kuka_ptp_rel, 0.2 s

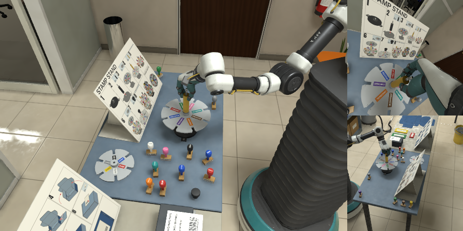R joints 38 -9 71 -42 -94 64, 578 -252 201, 0 0 -100, 38 -92 0, 17, tips 15 32 123, 24 63 125, 6 66 124, -10 42 56, -22 42 51. Torso joints 445. Base. Camera 855 491 888, -20 -68 -71, -95 30 -1

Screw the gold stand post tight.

PTP_REL {A1 2.06, A2 -0.16, A3 -4.04, A4 -1.42, A5 -2.78, A6 7.33}
GRIP(2.1)
SET_thumb({thumb_x 0.0, thumb_y 3.8, thumb_z -1.6})
SET_index({index_x -0.2, index_y -1.4, index_z -0.4})
SET_middle({middle_x 0.1, middle_y -1.5, middle_z -0.1})
